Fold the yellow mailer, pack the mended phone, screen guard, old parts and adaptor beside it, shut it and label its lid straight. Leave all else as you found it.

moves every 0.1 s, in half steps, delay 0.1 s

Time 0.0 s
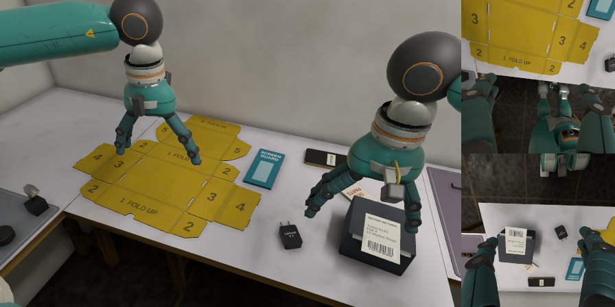C538 R551588326500600500403500525126t500425646i512574647m488574647e609543281 L467588362500600499597500476126t500575645i512426647m488426647e395542343

hold
Lt500502499i500498499m500498499
Lt500510494i500490495m500490495
Lt500519488i500480489m500480489
Lt500523483i500475484m500475484
Lt500519485i500480486m500480486
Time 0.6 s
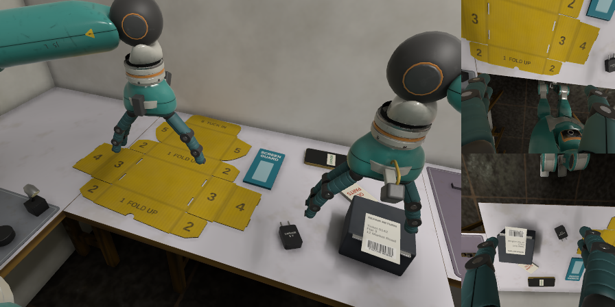C538 R551588326500600500403499525126t500425646i512574647m488574647e609543281 L467588362500600499597500476126t500591636i512410638m488410638e396541343

hold
Lt500505495
hold
hold
Rt500498499i500503499m500503499
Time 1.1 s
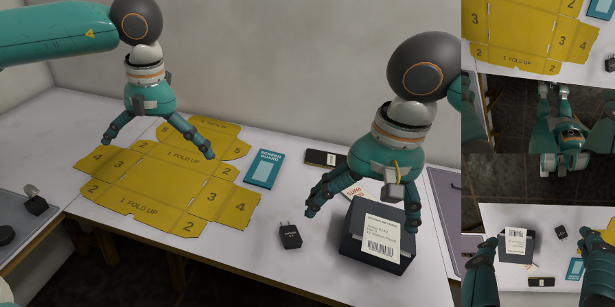C538 R551588326500600500403499525126t500425646i512574647m488574647e609543281 L467588362500600499597500476126t500602626i512398629m488398629e395541343

Rt500490494i500510495m500510495
Rt500481487i500520488m500520488
Rt500476482i500525484m500525484
Rt500481485i500521486m500521486
hold
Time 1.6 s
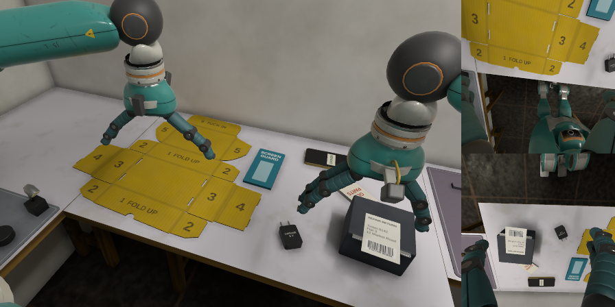C538 R551588326500600500403499525126t500409635i512590638m488590638e609543281 L467588362500600499597500476126t500602626i512398629m488398629e395541343

hold
hold
Rt500501500i500499500m500499500 L500500503t500499500i500501500m500501500
R500496500t500509508i500489506m500489506 L505502513503504497500t500491508i500510506m500510506
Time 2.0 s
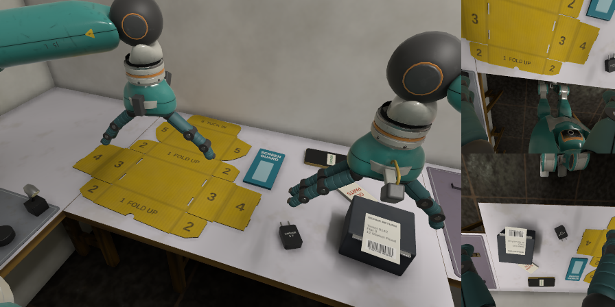C538 R551588326500600500403499525126t500398626i512602629m488602629e609543281 L467588362500600499597500476126t500602626i512398629m488398629e396542343

R500492500t500512510i500487508m500487508 L510506528508508494500t500488510i500513508m500513508
Rt500512510i500489507m500489507 L518512555512514490500t500488510i500513508m500513508
Rt500513510i500490507m500490507 L524518577519520485500t500488509i500512508m500512508
Rt500512508i500489507m500489507 L527520588522522482500t500489508i500512508m500512508
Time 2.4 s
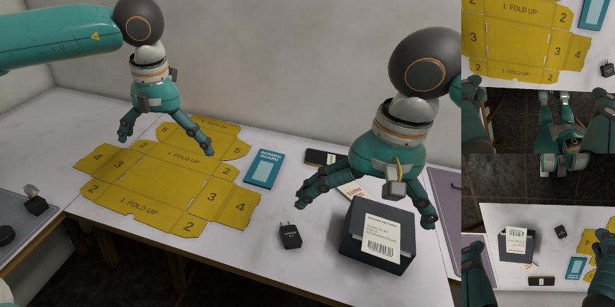C538 R551587326500600500403499525126t500411637i512589638m488589638e609543281 L470591373508599508594496465126t500589636i512413638m488413638e396545345

Rt500512508i500486509m500486509 L526518584521522484500t500489507i500511507m500511507e502518510
Rt500513506i500486507m500486507 L521512563515516487500t500489506i500511506m500511506e500512506
Rt500510503i500487504m500487504 L514508541511510491500t500490504i500511504m500511504
Rt500509502i500487502m500487502 L506504520t500492502i500511502m500511502
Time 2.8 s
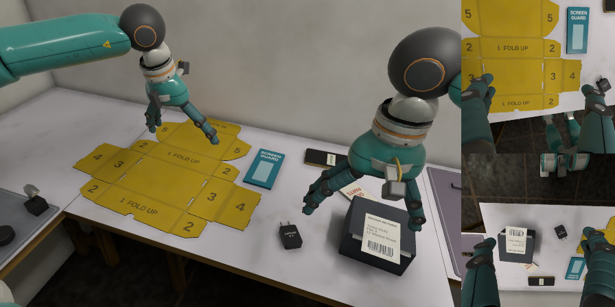C538 R551587326500600500403500525126t500426645i512573646m488573646e609543281 L475594388519597518588491453126t500576644i512425646m488425646e397548347

Rt500504500i500488500m500488500 Lt500494501i500511501m500511501
Ri500488500m500488500 L500500500501500499500t500496500i500513500m500513500
Rt500503500i500488500m500488500 Lt500496500i500512500m500512500
Rt500510500i500488500m500488500 Lt500490500i500512500m500512500
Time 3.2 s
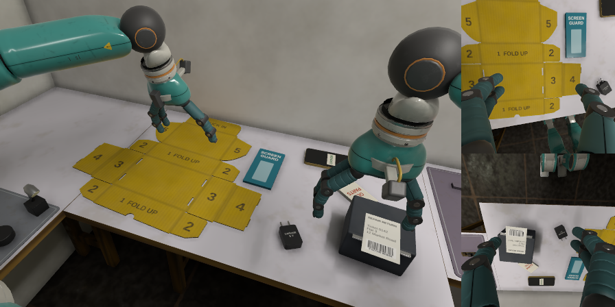C538 R551587326500600500403500525111t500431646i512559647m488559647e609543281 L475594388520596519588491453112t500569645i512441647m488441647e396548347

Rt500511500i500488500m500488500 Lt500489500i500512500m500512500
Rt500510500i500488500m500488500 Lt500490500i500512500m500512500
R499500501t500509500i500488500m500488500 Lt500491500i500512500m500512500
R499502507503500500500t500508500i500488500m500488500 Lt500492500i500512500m500512500
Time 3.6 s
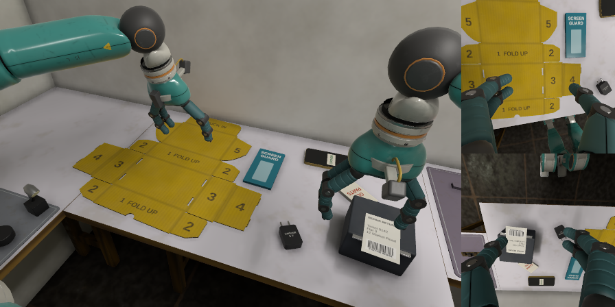C538 R551587326500600500403500525085t500443646i512545647m488545647e609543281 L475594388520596519588491453086t500557645i512454647m488454647e396548347

R498504514507502501500t500509500i500488500m500488500 Lt500491500i500512500m500512500
R497506524510502501500t500510500i500488500m500488500 Lt500490500i500512500m500512500
R496506534514504502500t500511500i500488500m500488500 Lt500490500i500512500m500512500
R494508541519504504500t500511500i500488500m500488500 Lt500490500i500512500m500512500
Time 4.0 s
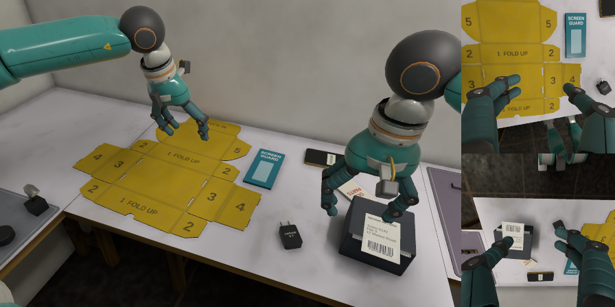C538 R550588331499600508404497526060t500454646i512531647m488531647e609544282 L475594388520596519588491453062t500546645i512468647m488468647e396548347

R492508550523504502500t500510500i500488500m500488500e500500503 Lt500490500i500512500m500512500
R491506557527502503500t500512500i500495500m500495500e494494503 Lt500488500i500511500m500511500
R490504564530502503500t500512500i500495500m500495500 Lt500488500i500505500m500505500
R487502570534502504500t500513500i500496500m500496500 Lt500488500i500504500m500504500
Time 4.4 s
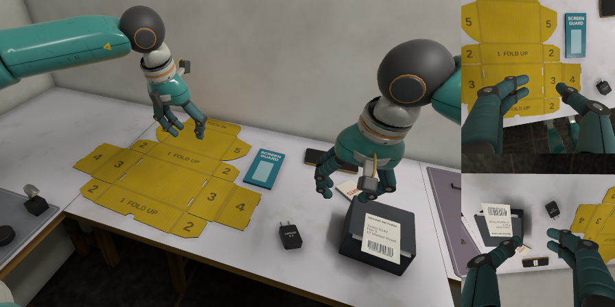C538 R548590344497596527404490527037t500467646i512522647m488522647e608544283 L475594388520596519588491453037t500534646i512480647m488480647e396548347

R484498576538500506500t500513500 Lt500488500i500502500m500502500
R482492579541496506500t500505498i500495499m500495499e499504507 Lt500494500
R479486581541492506500t500503500i500499500m500499500e496500507 Lt500493498i500508498m500508498
R475480580544488505500t500505498i500497499m500497499e497504509 Lt500495500i500501500m500501500
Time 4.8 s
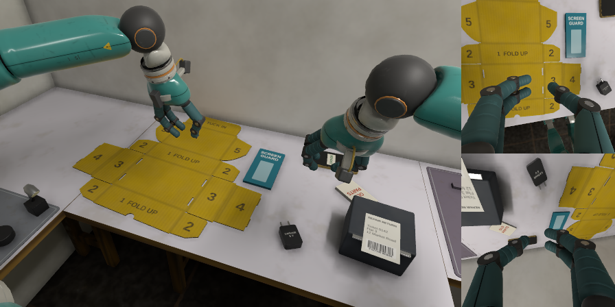C538 R544588362493584553404479520023t500477645i512517646m488517646e608545285 L475594388520596519588491453024t500523645i512482646m488482646e396548347

R467474576547486505500t500512497i500493498m500493498e496504510 Lt500494499i500504499m500504499
R460470569548482507500t500501500i500501500m500501500e496504510 Lt500501501i500497501m500497501
R453466563547476505500t500499501e498508511 Lt500499501
R444464552545468504500e496508513 Lt500500501
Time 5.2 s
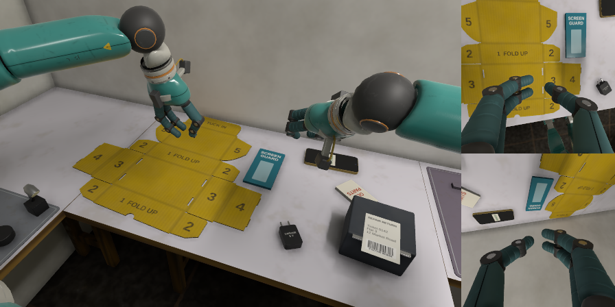C538 R535581378481561577404472498016t500482644i512516646m488516646e607546288 L475594388520596519588491453020t500520645i512483646m488483646e396548347

R436466539547464503500e499512513
R429468524545460501500e498512514
R424476508542456498500e495508514
R421482494541450494500e493510516
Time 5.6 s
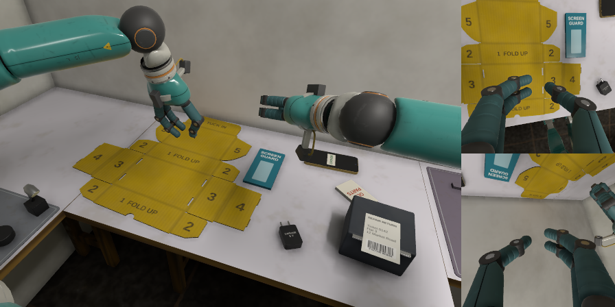C538 R522574384459537584409477466020t500481645i512518646m488518646e606547291 L475594388520596519588491453020t500519646i512482647m488482647e396548347

R423488483539446490500e496514516
R428494474538444486500e496514516
R437494468540442480500e499514513
R451492468544442476500
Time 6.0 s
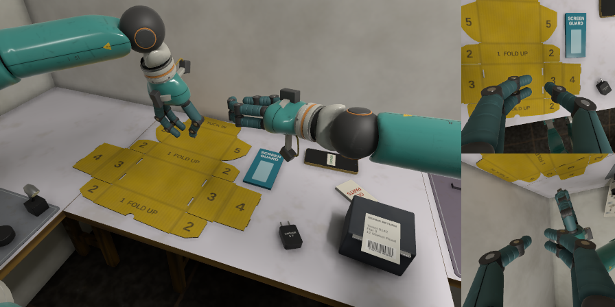C538 R503571378427519566434505425020t500481645i512518646m488518646e605550295 L475594388520596519588491453020t500519646i512482647m488482647e396548347

R465492464547442473500
R473496456544444470500e499510507
R477508443540442466500e500508506
R479522429535442462500e499508507
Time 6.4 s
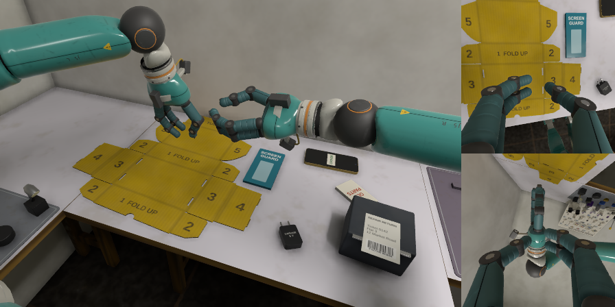C538 R496571368409521535476542413020t500481645i512518646m488518646e604552297 L475594388520596519588491453020t500519646i512482647m488482647e396548347

R484534417531442458500e495502509
R494548418528444452500e493496507
R509554426525450450500e490498510
R525556441522458447500e492498509
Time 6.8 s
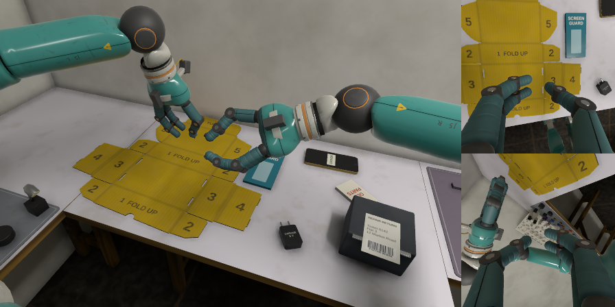C538 R495581350413549505529559425020t500481645i512518646m488518646e603552298 L475594388520596519588491453020t500519646i512482647m488482647e396548347

R539556458521464445500e492496509
R549552474521470445500e490492507
R556546489521478445500e489494509
R561536502521484445500e492498509
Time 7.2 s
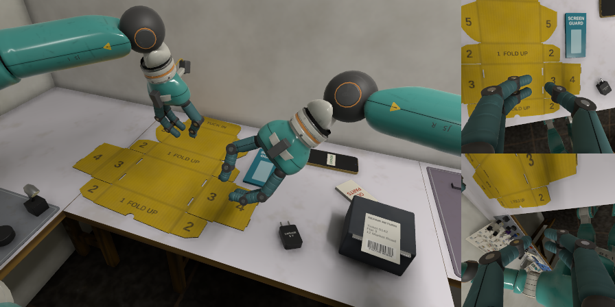C538 R506594343439580498567550445020t500481645i512518646m488518646e601551300 L475594388520596519588491453020t500519646i512482647m488482647e396548347

R564526513519490450500e493498507
R564516519521494454500e493494504
R562508522521498457500e493494504
R557502523518502460500e493498507
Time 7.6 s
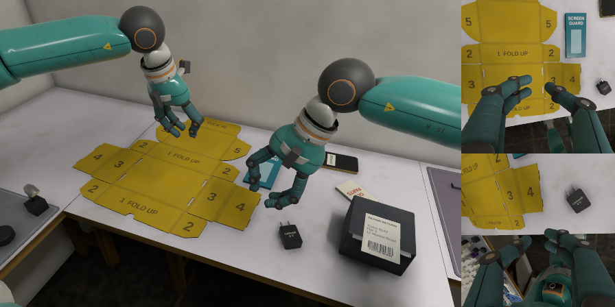C538 R519598347467594507583533454020t500481645i512518646m488518646e600551301 L475594388520596519588491453020t500519646i512482647m488482647e396548347

R552496524516504465500e495498506
R548492522514504470500e497498503
R542488520515504475500e496496502
R535488516512504478500e497500503
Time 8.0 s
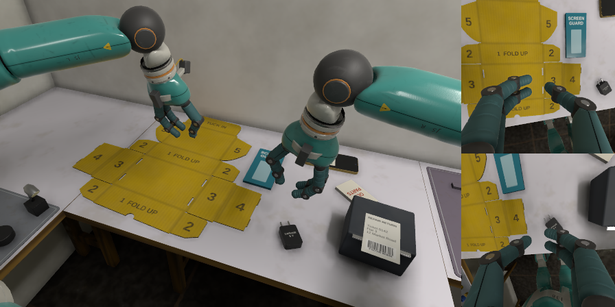C538 R532596352494598521588515454020t500481645i512518646m488518646e599550302 L475594388520596519588491453020t500519646i512482647m488482647e396548347

R526488513511504483500e496500504
R520490511508504488500e499500501
R513494507505502491500
R507498504503502494500
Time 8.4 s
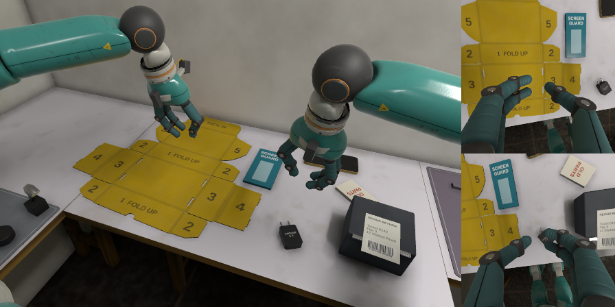C538 R537594355504596526588509453020t500481645i512518646m488518646e599550302 L475594388520596519588491453020t500519646i512482647m488482647e396548347

hold
hold
hold
B500502500
B500506501
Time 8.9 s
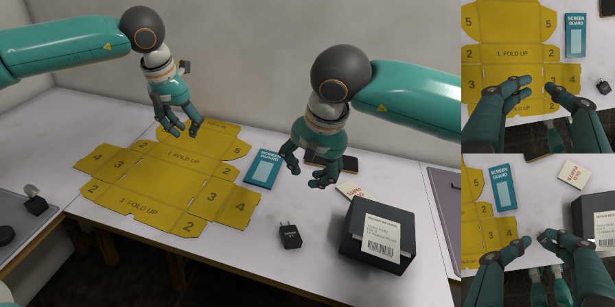C538 R537594355505596527588509453020t500481645i512518646m488518646e598550302 L475594388520596519588491453020t500519646i512482647m488482647e396548347

B500512503
L497500500 B500518504
B499524505
B499528506
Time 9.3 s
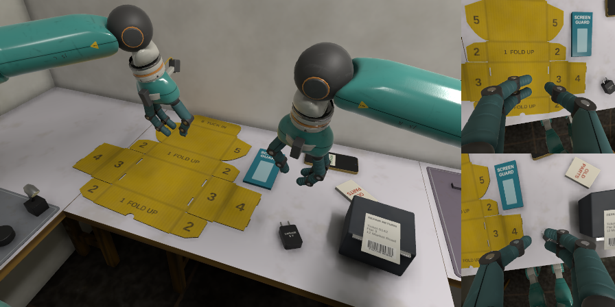C538 R529594357505596527588509454020t500481645i512518646m488518646e591550305 L467594390520596519588491454020t500519646i512482647m488482647e388548348

B499531507
B500533507
R500500500 B500535507
B499536507
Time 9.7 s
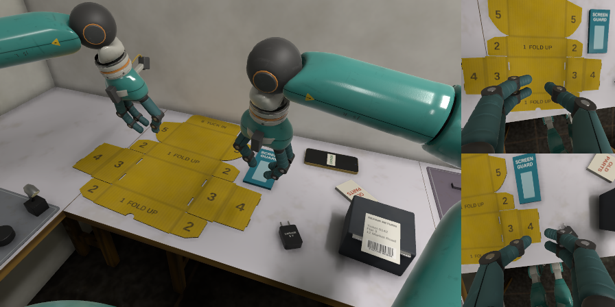C538 R512594362504596527589509455020t500481645i512518646m488518646e575550311 L449594393519596520589491456020t500519646i512482647m488482647e372548349

B499535507
B499533507
B499530507
B500527506
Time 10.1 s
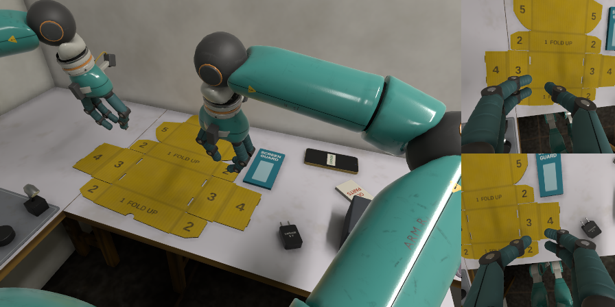C538 R495594365504596527590509457020t500481645i512518646m488518646e559550316 L432594395519596520590491458020t500519646i512482647m488482647e355548350

B500523505
B500518504
B500512503
B500506501
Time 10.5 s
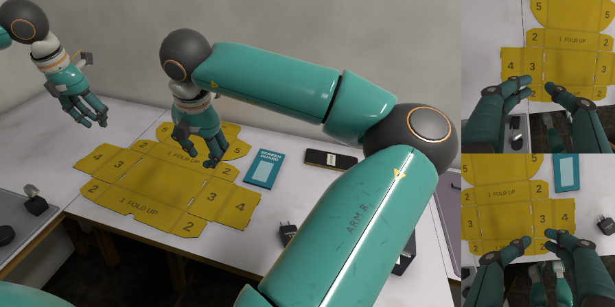C538 R486594368503596527591508458020t500481645i512518646m488518646e552550319 L422594397519596520591491459020t500519646i512482647m488482647e347548351

hold
hold
hold
hold
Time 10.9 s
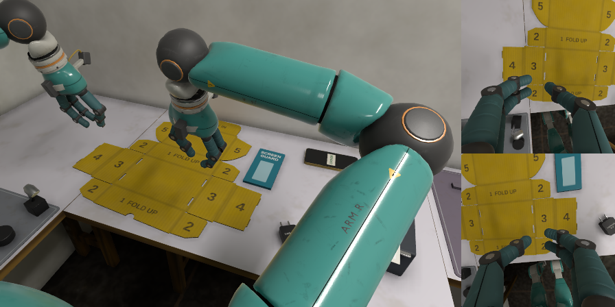C538 R486594368503596527591509458020t500481645i512518646m488518646e550550319 L422594397519596520591491459020t500519646i512482647m488482647e345548351

hold
R501514493497500503500 L496514496497500500500
R507530484495498506500 L488530492492500500500
R509554473490498510500 L477556484484502499500
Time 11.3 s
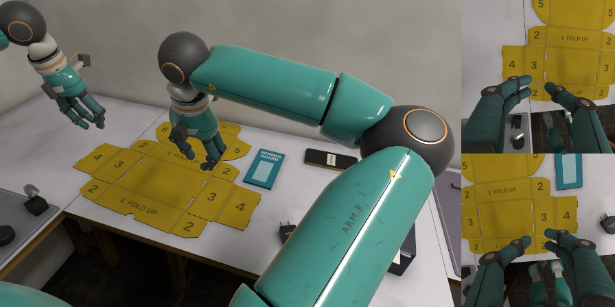C538 R486597366501597525591510459020t500481645i512518646m488518646e552552318 L420597396518597517591490459020t500519646i512482647m488482647e344549351

R511574461486496515500 L469578477479502499500
R514588456482496519500 L464592474476502499500
R515592454484496520500 L465594473476502499500
R511584459486496517500e536536468 L471586476479502499500e481530496
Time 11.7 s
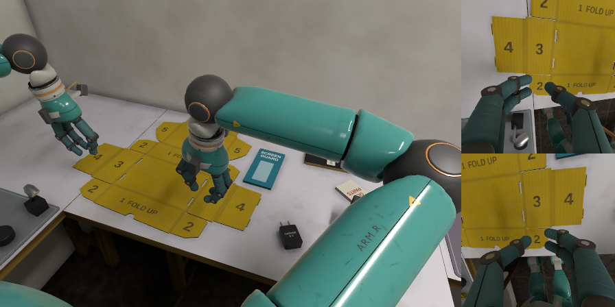C538 R488615357488598514590517460020t500481645i512518646m488518646e561562312 L413616390519598501590483460020t500519646i512482647m488482647e339558350

R505572469488498513500e523526478 L479574481483502501500e492520500
R499558483 L490556488489500500500
R496544496497498503500 L501542493
R493530502 L507532496
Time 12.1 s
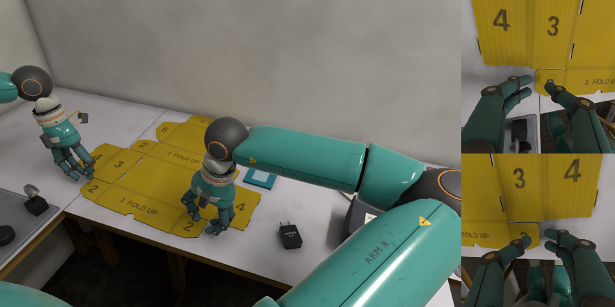C538 R488629352481598508589521460020t500481645i512518646m488518646e564567310 L410629387519598492590479461020t500519646i512482647m488482647e338562351

R494520503 L507522498
R496514502 L504512498
Ri500501501m500501501
hold
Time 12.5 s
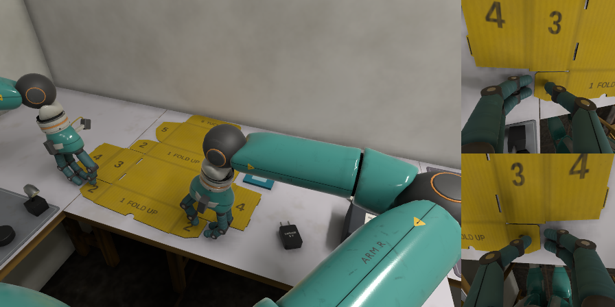C538 R488630352482598509589520460019t500481645i512517645m488517645e564568311 L411631386519598493590480461019t500519646i512483646m488483646e338562351

Ri500502502m500502502
Li500499501m500498501
R494510503 L506510497
R490510505i500502502m500503502 L508508497i500498501
R483508509i500502502m500503502 L514508494
R479504511m500503502 L519506491
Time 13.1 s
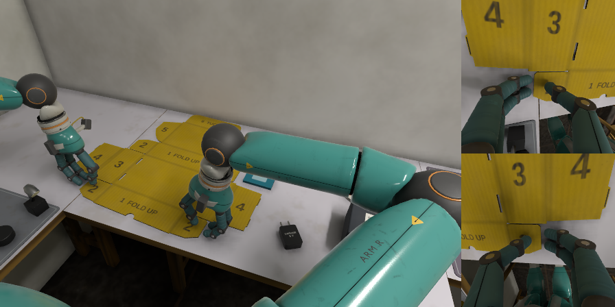C538 R487630353482598509589520460020t500481645i512518646m488518646e562568312 L412631386519598493590480461020t500519646i512482646m488482646e339562352

R481498509i500502502m500502502 L518500492
R485490508m500501502 L514492494
R486482506 L513482495m500501501
R490472505i500497500m500497500 L510472495i500503500m500503500
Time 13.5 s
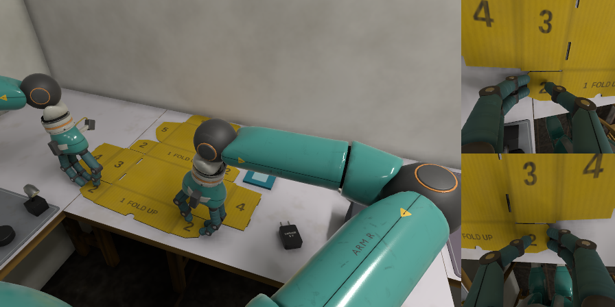C538 R483628354482598508590520460025t500481645i512523649m488523649e560567315 L415630385518598492590480461024t500519646i512478648m488478648e340562352

R486462506i500494498m500494498 L514462494i500505499m500505499
R481458509i500492498m500492498 L519460491i500507498m500507498
R472462512502500504500i500491497m500491497 L528462488i500509498m500509498
R467466515503500506500i500489496m500489496 L533468485497502494500i500510497m500510497
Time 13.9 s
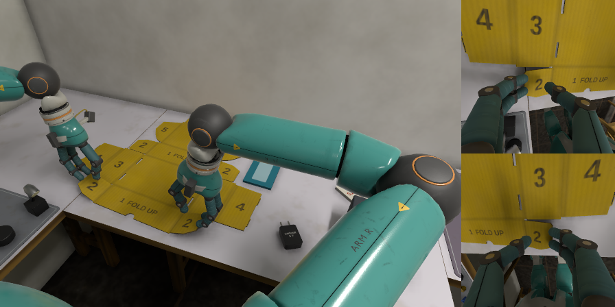C538 R481621355482598508589520460027t500481645i512525649m488525649e558564317 L417622384518598492590480462026t500519646i512476648m488476648e342559353

R462476517506500511500i500487496m500487496 L540476483494502489500i500511497m500512497
R458486518508500518500i500487496m500487496e495498506 L542486482492500482500i500512497m500513497e506498503
R457500520509500525500i500489497m500489497 L545500481488500475500i500511497m500511497e499508501
R460508520511500529500i500496499 L540512483486500471500
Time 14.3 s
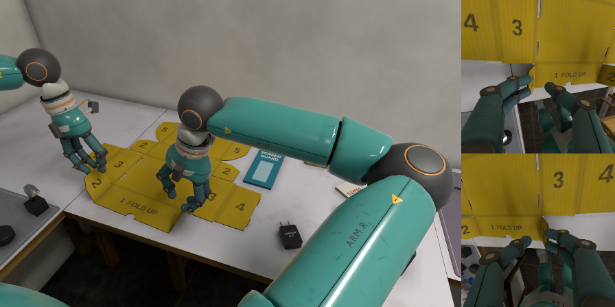C538 R473615359473596512587529461015t500481645i512513644m488513644e556564318 L425615380527596489588471462015t500519646i512487645m488487645e343558353

R465516517514500529500i500501501m500500501 L536520485486500471500i500499501m500500501
R471524514512500525500i500504502m500503502 L531526488489500474500i500495502m500496503
R476536511i500506503m500506503 L524538489i500492503m500493504
R482544508i500508503m500508503 L518542492i500492503m500492504
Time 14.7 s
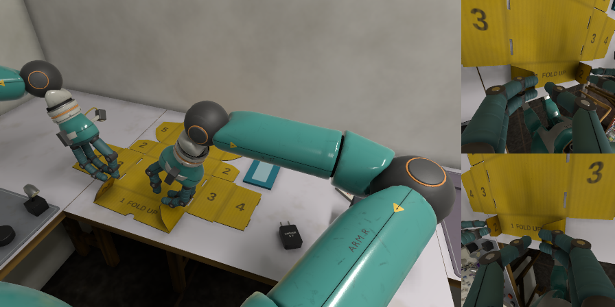C538 R466617362457588519581547464011t500481645i512509643m488508643e558568317 L432619377543588481581453465011t500519646i512491644m488491644e341563353

R487542505500500500500i500506502m500507503 L513540495501500501500i500494502m500493502
R494536503499500499500i500505501m500506502 L507536498m500493502
R496520502499500499500i500504501m500506502 L504522498m500494501
Lm500494501
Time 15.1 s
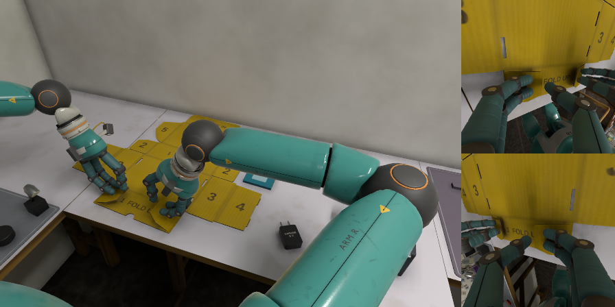C538 R464626363456588519580548464018t500481645i512516646m488516646e557573320 L435627376544588481581453465019t500519646i512483647m488484647e343566355

Ri500501500m500505501
hold
Rt500496500i500504500m500508500 Lt500503500i500496500m500491501
R500494500t500492500i500508500m500512500 L500494500500500503500t500508500i500489500m500485500
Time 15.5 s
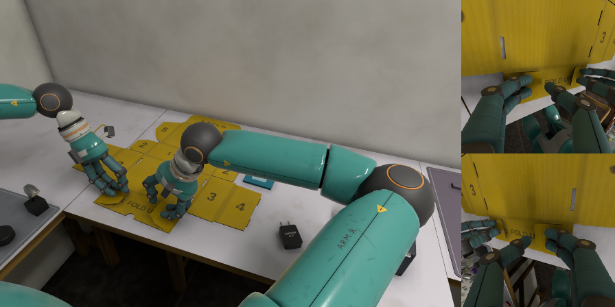C538 R463627363457588519580547464022t500480645i512519647m488519647e556573320 L435628376544588482581453465020t500519646i512482647m488483646e343567355

R499486501500500497500m500513500 L501486499i500488500m500484500
R496474502m500511500 L503474497500500503500i500492500m500486500
R496464502498500496500 L503464497502500504500i500498500e507476498
R510466495495500490500e492470503 L492466503505500510500i500501500e504470496
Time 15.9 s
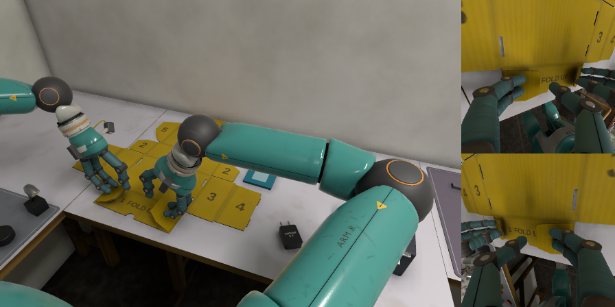C538 R463621363459589518581545464039t500473645i512526647m488532647e555571321 L435623376541589482582455465040t500527646i512472647m488467647e344564355

R524474489494500483500m500497500 L478474509508500515500i500502500m500504500
R528484488495502479500m500494500 L471482514512498517500m500507500
R526492489499502475500 L471490514516498518500m500508500
R522498491505502469500m500495500 L476498511526498519500
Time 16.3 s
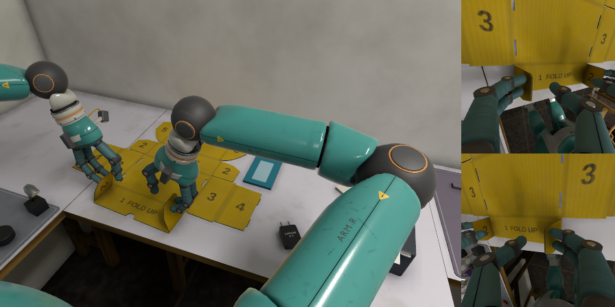C538 R469617361473595516587531462037t500473645i512526647m488529647e553564322 L429619378530595490587468462038t500527646i512474647m488471647e344559354

R517504494509504464500 L485504508532496519500
R515508495510504463500 L486508506535494519500
R515510495509504464500 L488508508535494519500
R511508497507504469500 L490506507529496516500
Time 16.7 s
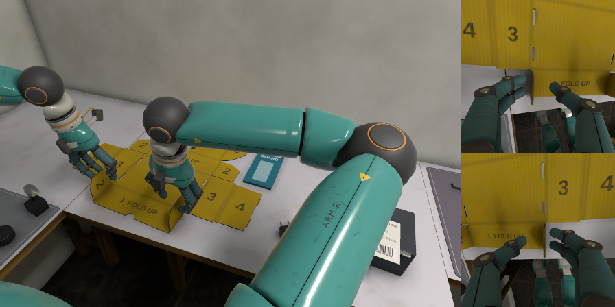C538 R473619360500597523591510461036t500473645i512526647m488526647e546560327 L426620381517597516591491460036t500527646i512474647m488474647e344555353

R508504497506504476500 L492506503520498513500
R504502498504502487500 L496502502
R501502499501500496500 L499500501504500501500
hold
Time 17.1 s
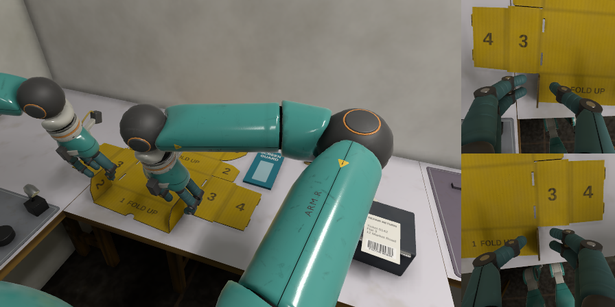C538 R474619359511596525591500459036t500473645i512526647m488526647e541558329 L425621381511596525592500460036t500527646i512474647m488474647e346554353

hold
Rt500504500i500496500m500495500 L500502497496498502500t500495500i500504500m500504500
Ri500495500 L500502497493498502500t500494500i500505500m500505500
Rt500505500i500495500m500495500 L501500499496500502500i500505500m500505500
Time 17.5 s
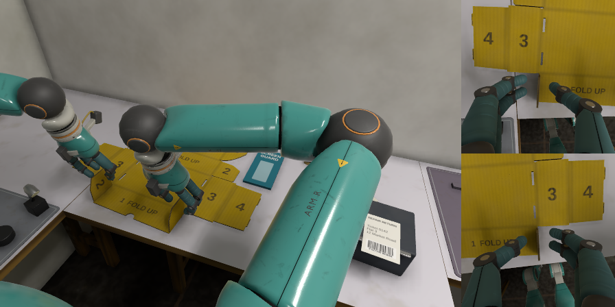C538 R474619359511596525591500459031t500475645i512524647m488523647e541558330 L425621381510597524592500461031t500524646i512476647m488476647e346554354

Rt500504500i500495500m500494500 Lt500494500i500505500m500505500
Rt500504500i500495500m500495500 Lt500494500i500505500m500505500
Rt500504500i500495500m500494500 Lt500494500i500505500m500505500
R499500501t500504500i500495500m500494500 Lt500494500i500505500m500505500
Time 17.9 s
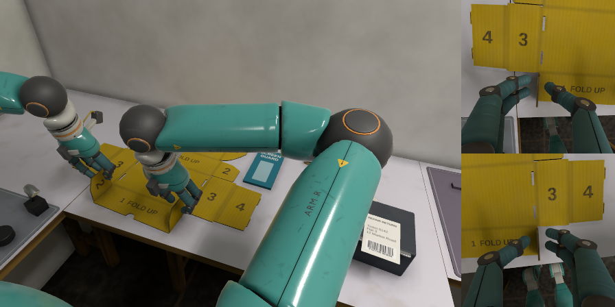C538 R474619359511596525591500459021t500480645i512518647m488517647e541558330 L425621381510597523592500461018t500517646i512482647m488482647e346554354

Rt500504500i500495500m500494500 Lt500494500i500505500m500505500
Rt500504500i500495500m500494500 Lt500494500i500505500m500505500
Rt500504500i500495500m500494500 Lt500494500i500505500m500505500
Rt500504500i500495500m500494500 Lt500494500i500505500m500505500
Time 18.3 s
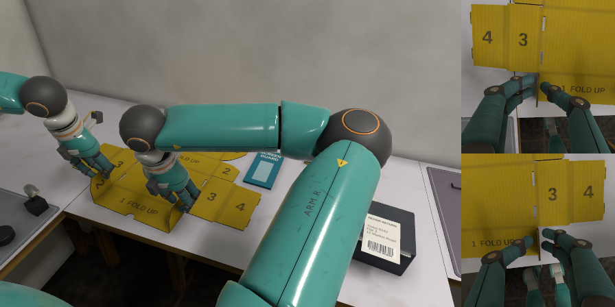C538 R474619359511596525591500459010t500485645i512513647m488511647e541558330 L425621381510597523592500461006t500510646i512487647m488487647e346554354

R500500500497500500500t500504500i500495500m500494500 Lt500495500i500505500m500505500
R503500500492498503500t500504500i500495500e504496496 L499500499494498503500i500505500m500505500
R504498501483496506500t500504500i500495500m500496499 L500500497487496505500t500498499i500501499m500501499
R507498501474494511500t500501500i500499500m500498499 L504500490475494509500t500489494i500507496m500508496
